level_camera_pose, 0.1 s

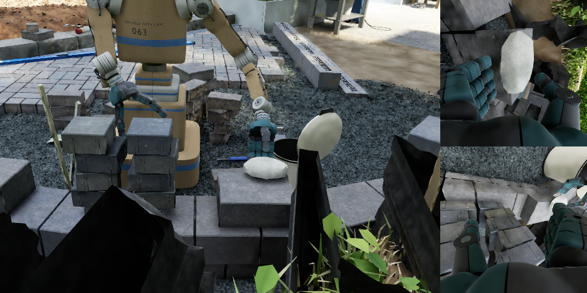R -283 659 1396, 52 84 -16, 84 -47 28, 156, tips 0 -96 181, 43 93 184, 14 93 184, -14 93 184, -43 93 184. L 230 805 1432, -1 50 -86, 0 -86 -50, 94, tips 0 62 180, 43 -57 183, 14 -57 183, -14 -57 183, -43 -57 183. Camera 1218, 2 47 88, 100 -5 0
R429665599552584484584453528156t500500500i500500500m500500500r500500500l500500500 L557701608499550414500414450094t500500500i500500500m500500500r500500500l500500500

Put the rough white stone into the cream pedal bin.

L557702609499545411500411455089t500497500i500501500m500501500r500501500l500501500
